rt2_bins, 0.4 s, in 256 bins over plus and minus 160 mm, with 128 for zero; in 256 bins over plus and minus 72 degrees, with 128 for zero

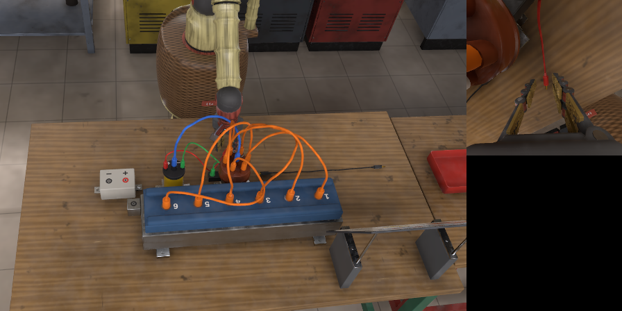R 502 3 869, -11 10 -99, -65 -76 0, 38. Base. Camera 1589 -351 2262, -59 21 -78, 20 97 11

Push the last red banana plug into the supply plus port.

0 129 127 127 128 128 128 181 128 128 128
